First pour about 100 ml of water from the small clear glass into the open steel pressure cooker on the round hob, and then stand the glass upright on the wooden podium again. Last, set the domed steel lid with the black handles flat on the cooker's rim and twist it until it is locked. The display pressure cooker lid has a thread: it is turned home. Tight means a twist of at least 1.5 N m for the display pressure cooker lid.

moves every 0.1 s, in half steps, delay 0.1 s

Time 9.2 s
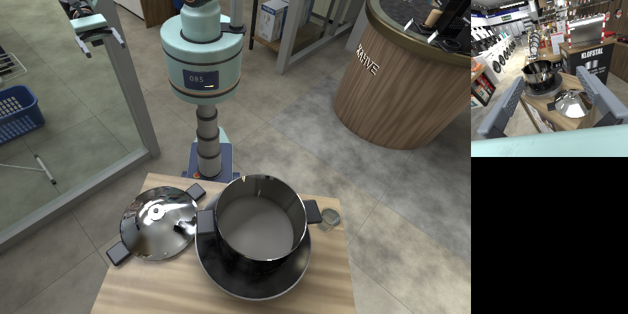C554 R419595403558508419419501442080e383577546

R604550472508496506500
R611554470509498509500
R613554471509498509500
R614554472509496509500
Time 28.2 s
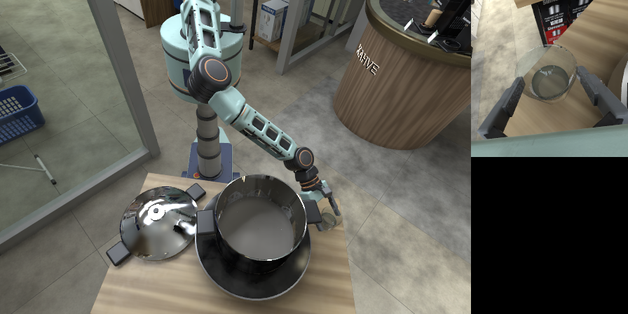C554 R588694328549557434420500440080e485612401

R445438569500496500500e401462487
R438444571500494500500
R427452576500490500500
R420460580500486500500
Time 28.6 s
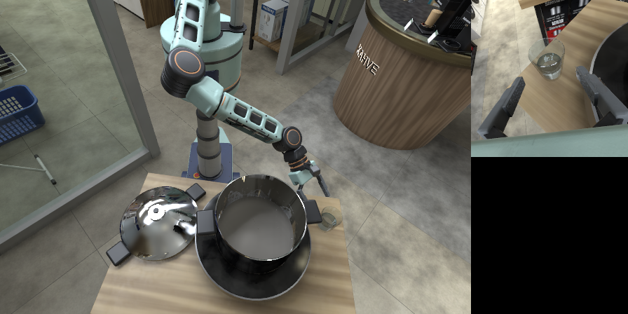C554 R577683340551557435421500438080e467606398

R414464581498482499500
R411468581498482499500
R407470573498484499500
R403474563500486500500
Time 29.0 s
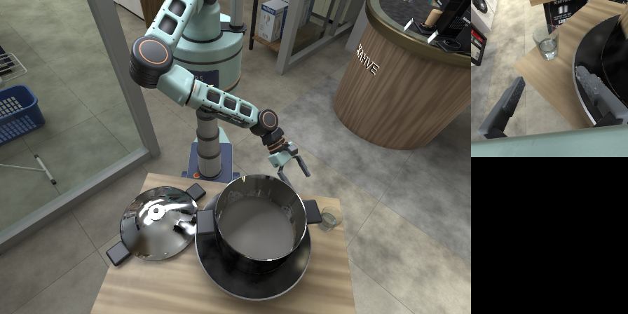C554 R562676355558556440428500430080e446600400

R396478548500490500500
R393480536500492500500
R386486524500496497500
R381488510
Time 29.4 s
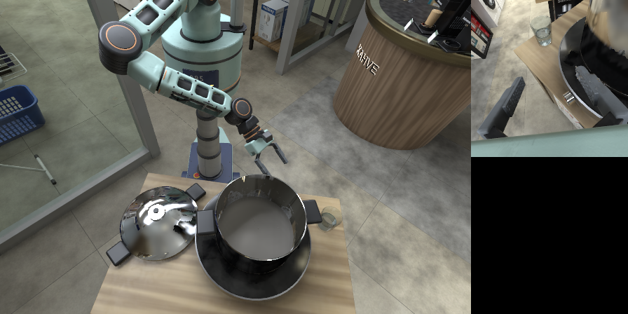C554 R543672363561556444433500426080e425595407

R377490499500502497500
R374490493498502499500
R375492491498504499500
R375492488498504499500
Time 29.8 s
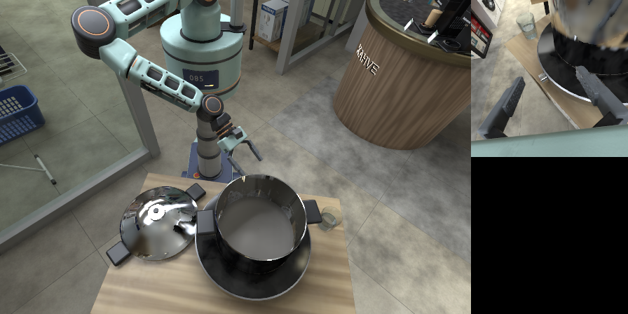C554 R520670363562554443432500427080e406592420

R377494485498504499500
R379496479498504499500
R382498471498506499500
R383502464498506499500
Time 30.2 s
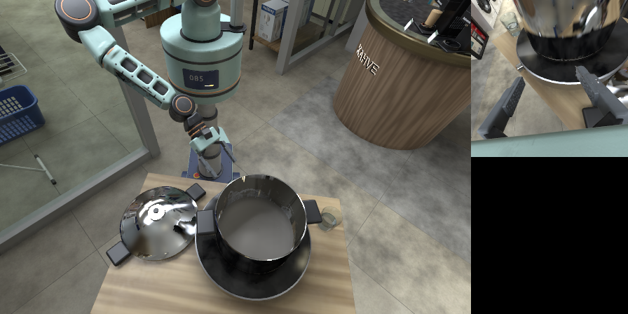C554 R497669360560553441430500429080e392589435

R387504455498508499500
R390508447498508499500
R395510441498508499500
R398512433498510499500
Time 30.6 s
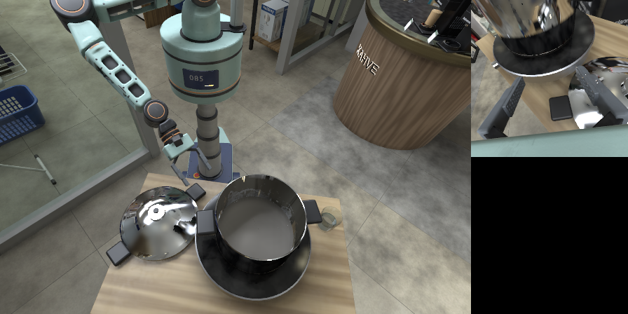C554 R476671351558552438427500432080e385589445

R398514426497510498500
R400516423497510498500
R405516426498510499500
R418514436498510499500
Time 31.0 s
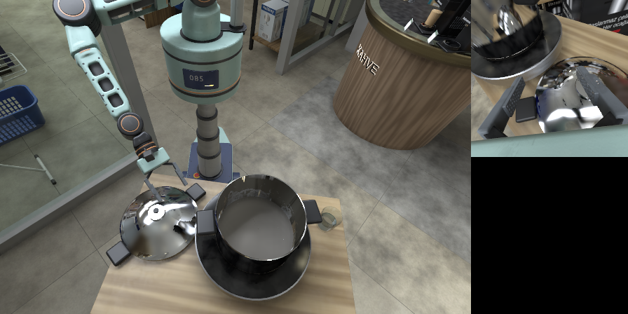C554 R457674338555551434423500436080e384593448

R439508451
R461506469498504499500
R481502486
R494500495500502500500
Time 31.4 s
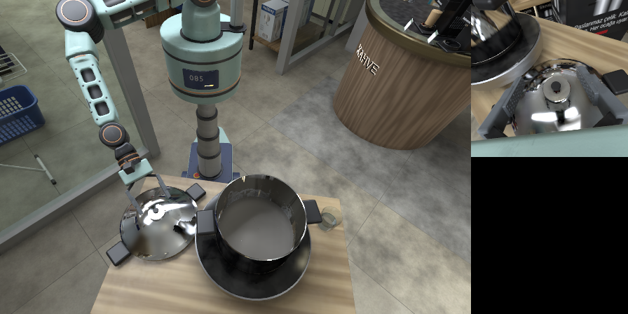C554 R447675329553550431421500439080e385596446

hold
hold
R499500502
hold
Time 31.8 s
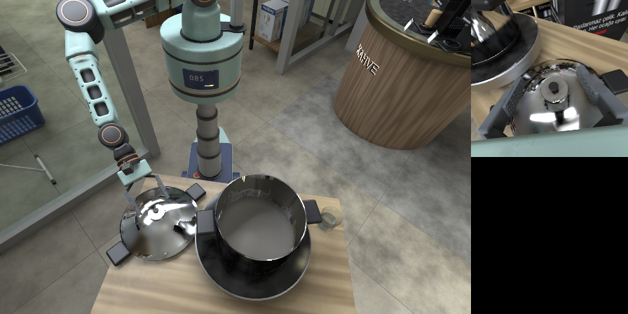C554 R447675329552550431420500440080e385596446

hold
R502500501
R502500501
hold
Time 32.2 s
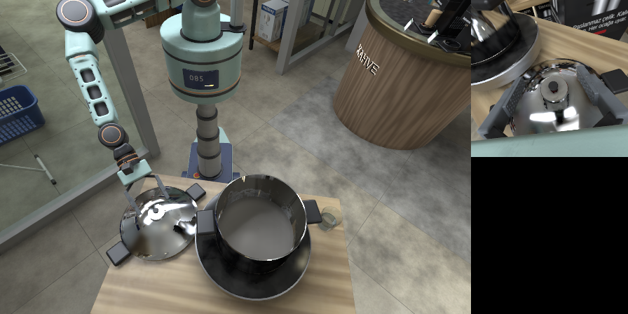C554 R446675329552550431420500440080e385596446

hold
hold
R501508498
R504518498
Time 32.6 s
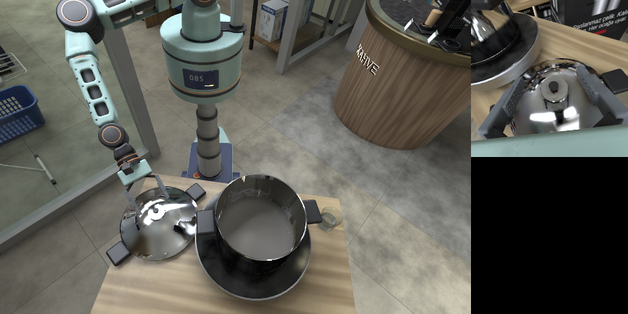C554 R446675329552550431420500440080e385596446

R507538493
R510550490
R507552490
R505544494
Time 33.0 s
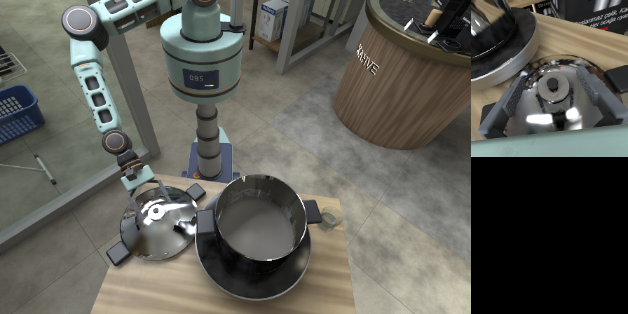C554 R448683328552550431420500440080e387602445

R501530498
R502518501
R499508502
hold
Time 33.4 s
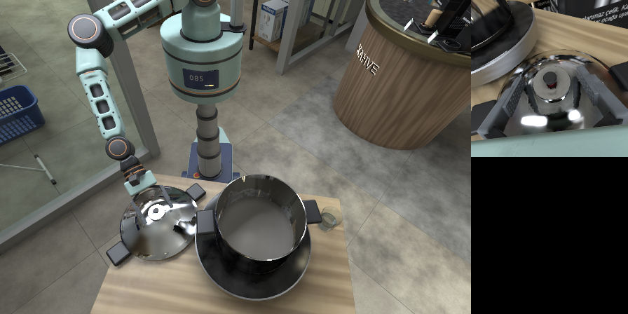C554 R448687327552549431420500440080e389608444

R499508502503500500460
R499506502503500500460
R499506502503500500460
R500506503
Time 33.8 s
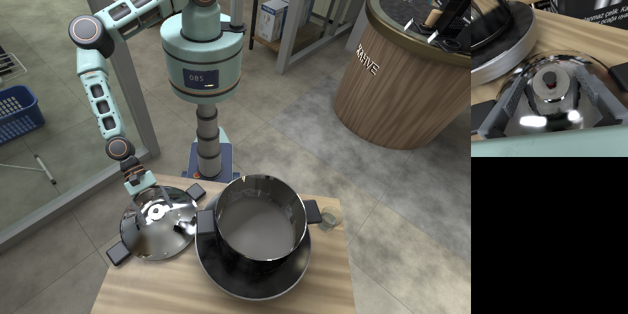C554 R448687327553549430420499439076e389608445

R500508503504502501490
R500504503503502502490
R500502503503502502490
R499492502502500501490
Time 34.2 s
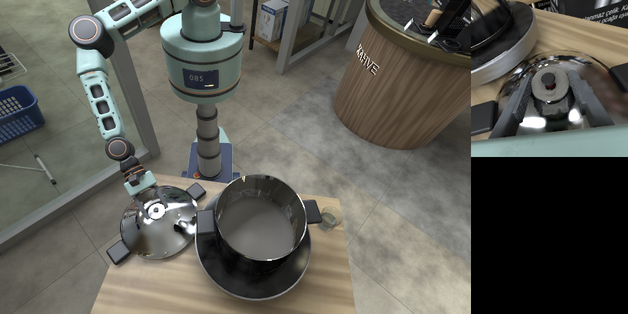C554 R448688327553549431420500440053e389608445

R500476503502500501460
R499444502502500501460
R500500500500500500460
R502514501498500499460
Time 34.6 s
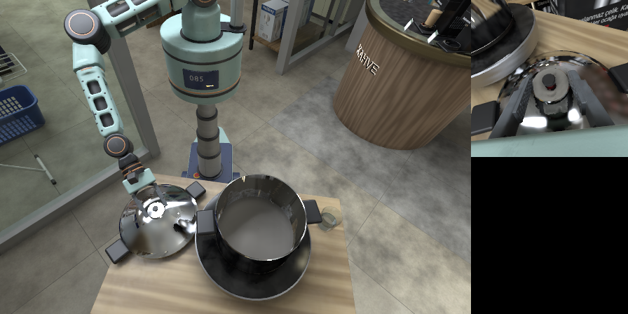C554 R447683327552550431420500440053e388604444

R505532504498500499460
hold
R500498500
hold
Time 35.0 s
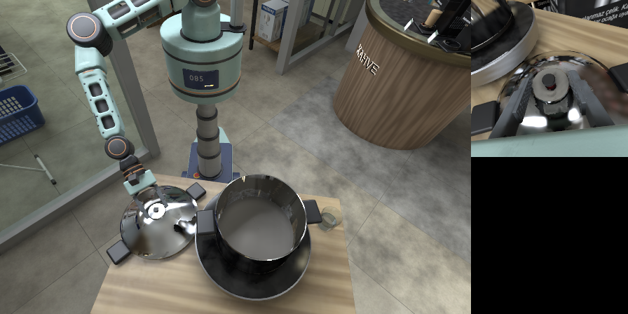C554 R448687327552550431420500440053e389606444

hold
hold
hold
hold
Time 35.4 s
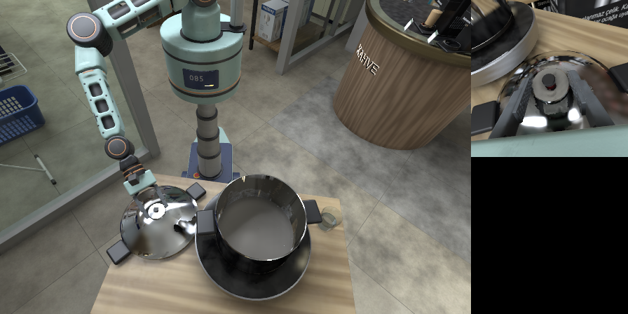C554 R448687327552550431420500440053e389606444

hold
hold
hold
hold
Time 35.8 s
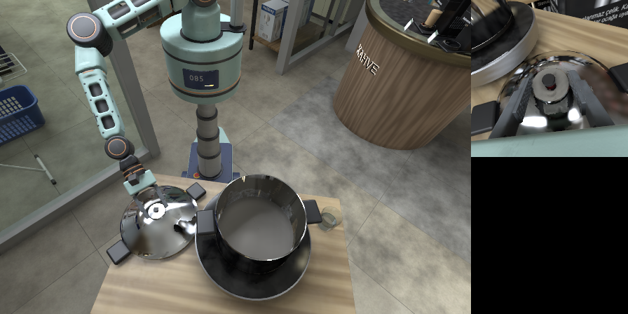C554 R448687327552550431420500440053e389606444

hold
hold
hold
hold
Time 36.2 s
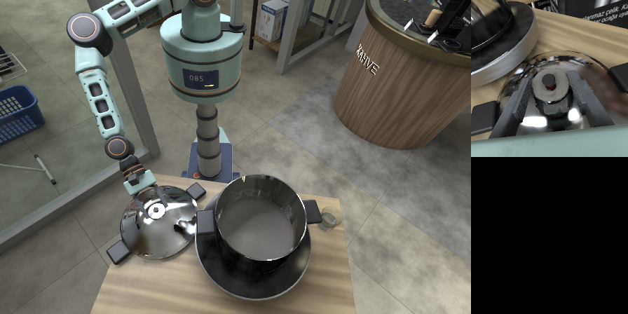C554 R448687327552550431420500440053e389607444

hold
hold
hold
hold
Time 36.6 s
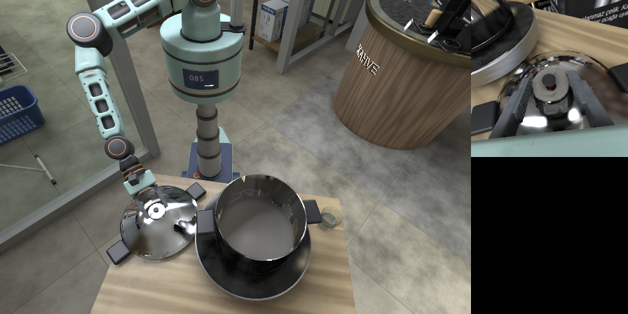C554 R448687327552550431420500440053e389607444

hold
hold
hold
hold
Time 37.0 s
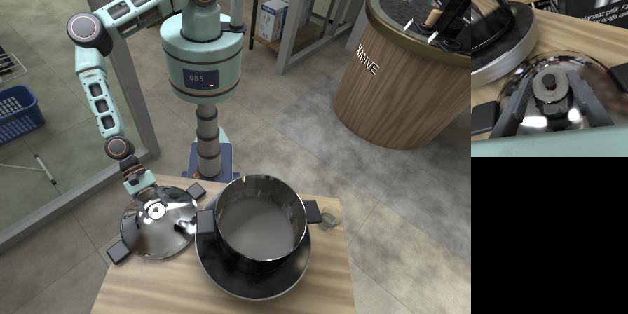C554 R448687327552550431420500440053e389607444

hold
hold
hold
hold
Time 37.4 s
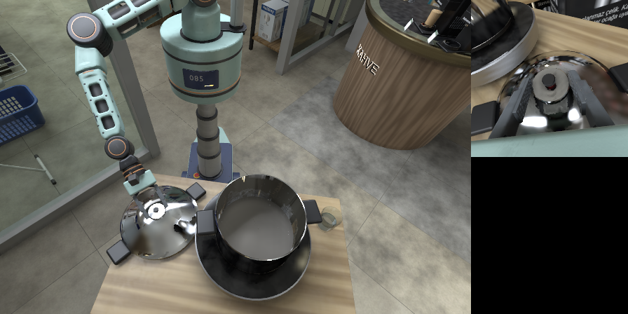C554 R448687327553550431420500440053e389607444

hold
hold
hold
hold
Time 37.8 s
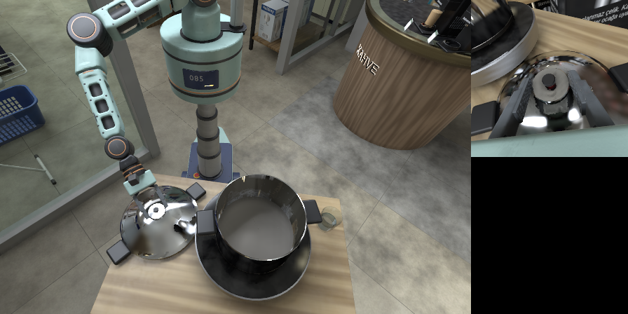C554 R448687327553550431420500440053e389607444

hold
hold
hold
hold
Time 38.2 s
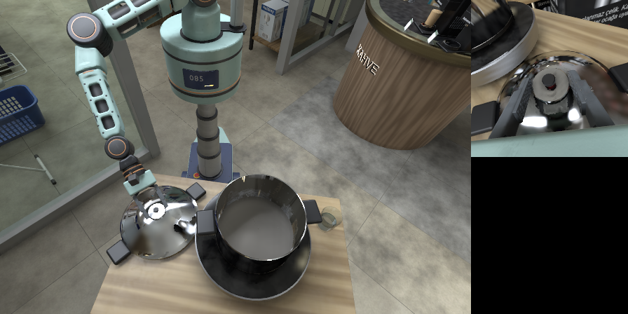C554 R448687327553550431420500440053e389607444

hold
hold
hold
hold
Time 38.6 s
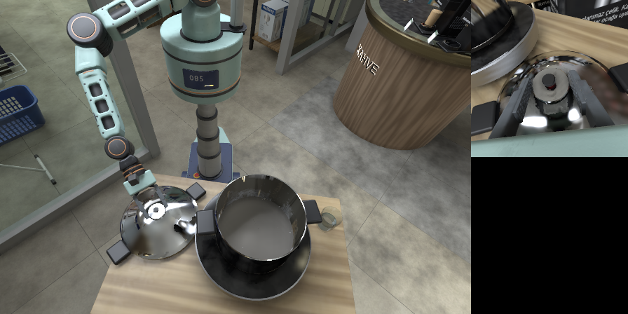C554 R448687327553550431420500440053e389607444

R500498500500500500527
hold
hold
hold
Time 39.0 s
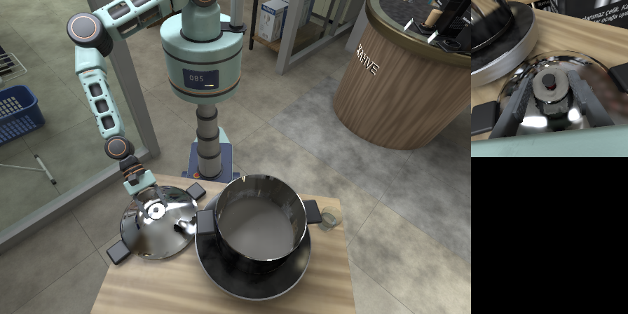C554 R448687327553550431420500440053e389607444

hold
hold
R500496503
R499484504
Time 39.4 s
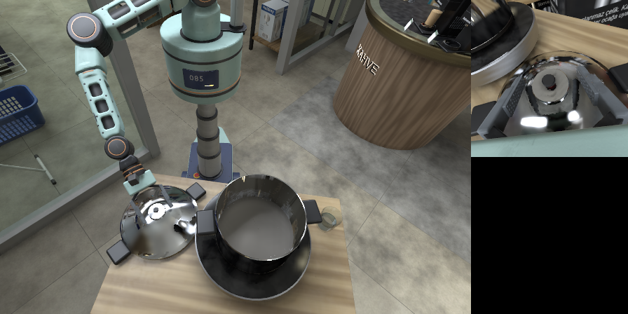C554 R448687327553550431420500440080e389607444

R497468508
R498442513
R506426522
R533432539
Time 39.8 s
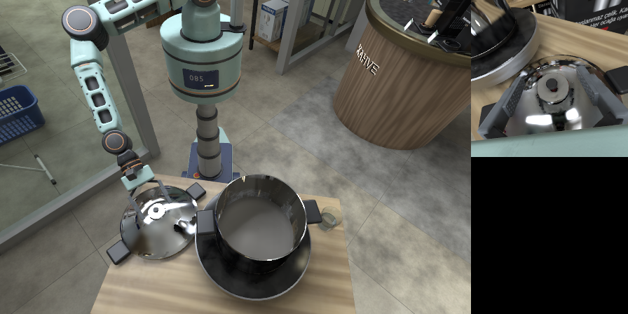C554 R447680329552550431420500440080e387602445

R562452558502500501500
R586474572
R597482578503500502500
R602488577
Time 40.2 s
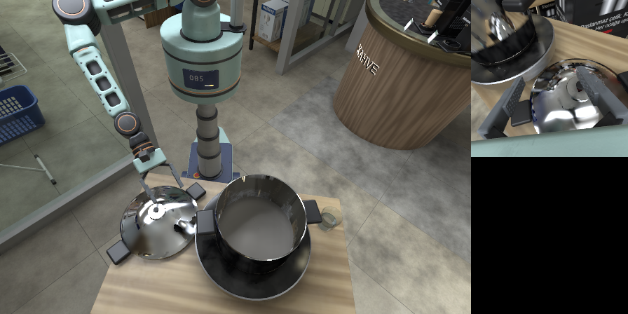C554 R459671339552551431420500440080e383592448

R605488574e505494489
R609492567502498501500e511498478
R611494558
R614498551503498502500
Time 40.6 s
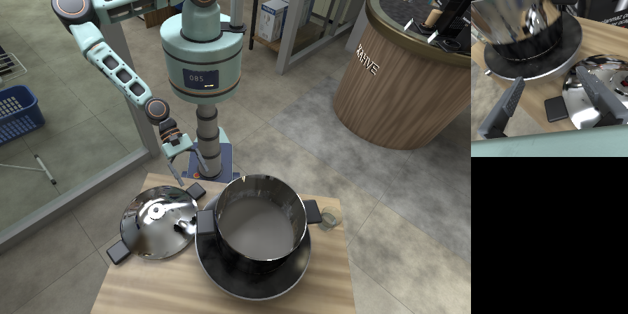C554 R478669352552552432420500440080e384591447

R617500543
R621500534
R624502526502500501500
R625504519
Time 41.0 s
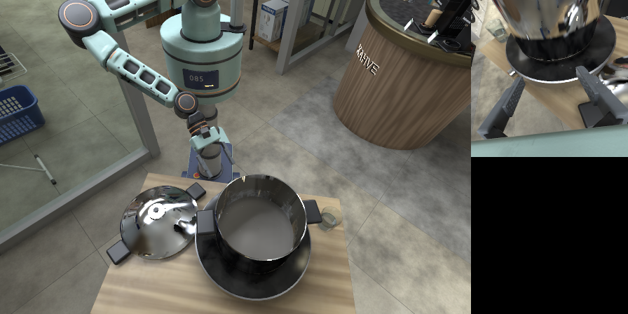C554 R500669360551553433420500439080e391595437

R628506514502500501500
R628508511500500503500
R627508509
R625510505502500501500
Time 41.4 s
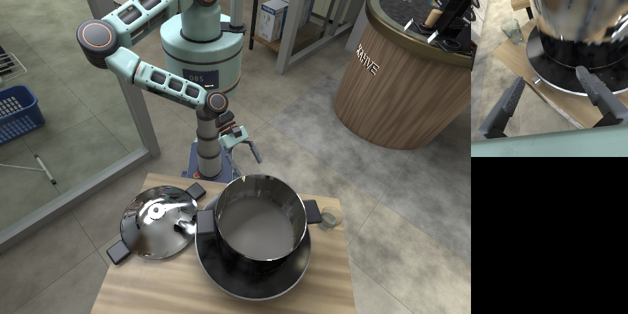C554 R523671362551554433420500440080e405602423

R624510496502500501500
R619514485
R614516472502500501500
R608520457
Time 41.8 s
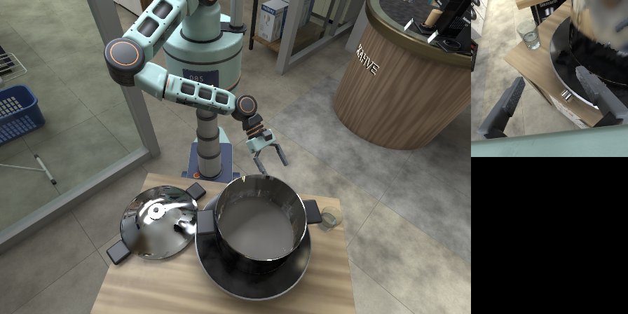C554 R546673361550555434420500440080e425608411

R604520445
R600526434
R596528426502500501500
R587528425
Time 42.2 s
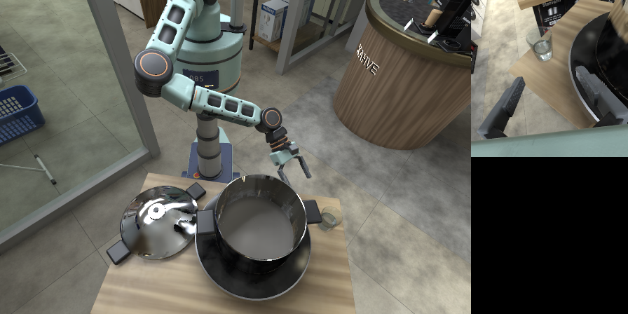C554 R566678351550556434420500440080e445611403

R578522430
R558516448
R537510465
R515504483
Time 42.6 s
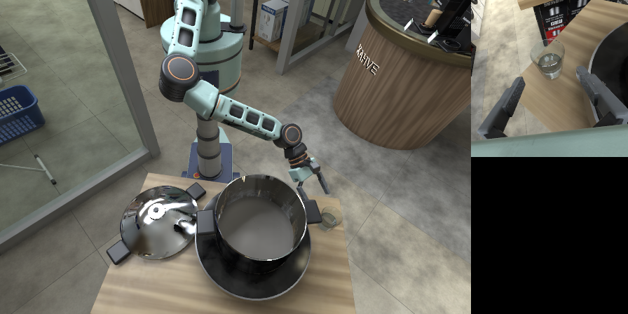C554 R579682339549557434420500440080e463611400

hold
R498498499
hold
hold
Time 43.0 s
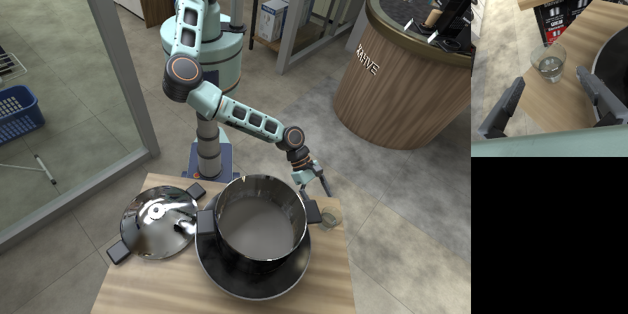C554 R580683338550557434420500440080e466612400

hold
hold
hold
R500498500
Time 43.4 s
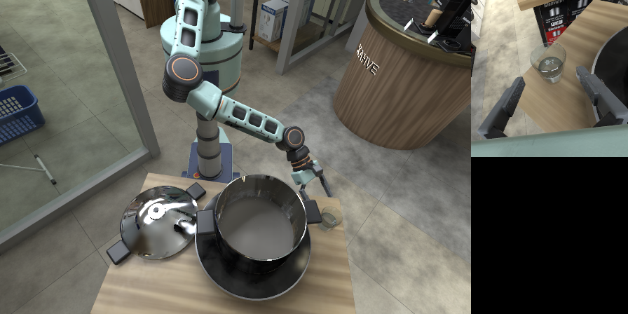C554 R580683337550557434420500440080e466612400

hold
hold
hold
R505508494e514494498
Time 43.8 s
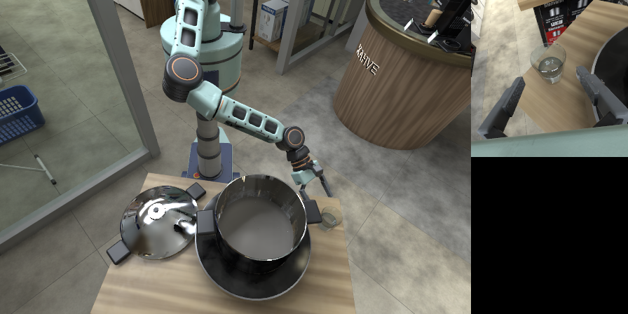C554 R580682337550557434420500440080e466612400

R511518485e527492497
R524534470e551496498
R532548459
R539556449
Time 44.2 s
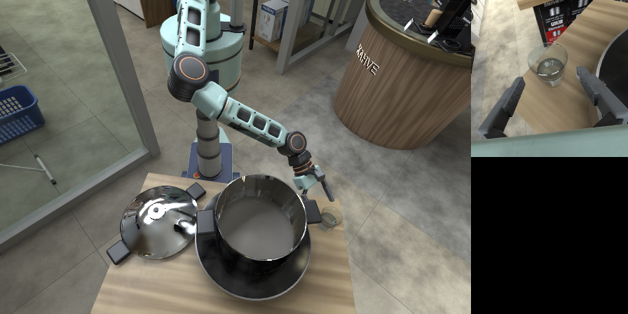C554 R583687334550557434420500440080e471611400

R539556447
R537548453
R531538458
R523526472
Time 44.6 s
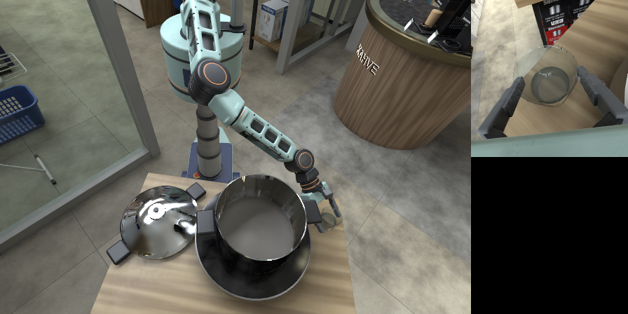C554 R590697324550557435420500440080e485616402

R514516481
hold
R502502497
hold
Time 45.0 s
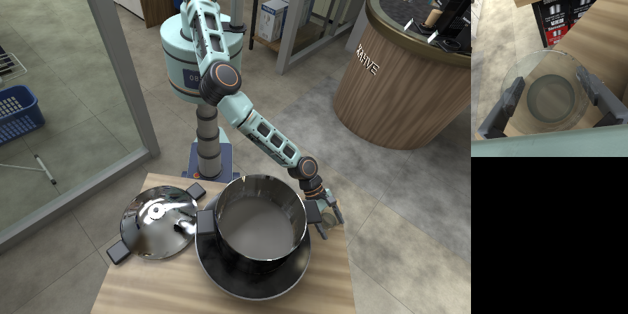C554 R593700321550557434420500440080e493618405

R500498500500500500460
R499500502500500500460
R499498502500500500460
hold
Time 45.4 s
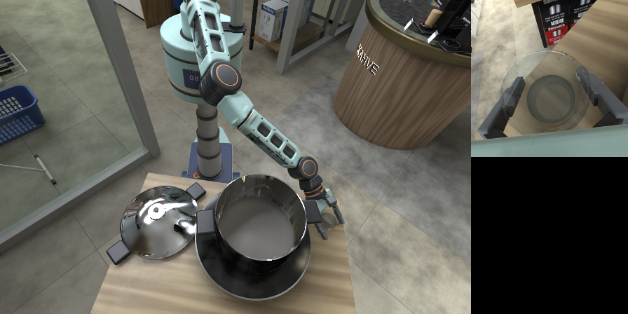C554 R593700321550557434420500440080e494618405

R500498500
R500500500500500500460
R500498500500500500490
R500486500500500500490
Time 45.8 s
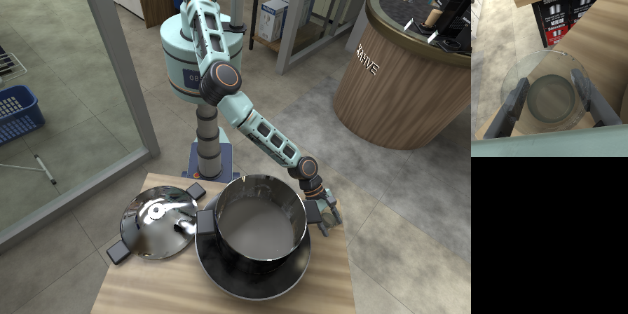C554 R593700321550557435420500440063e493618405

R499470502500500500490
R499438502501502498500
R496410502
R496384502501502498500
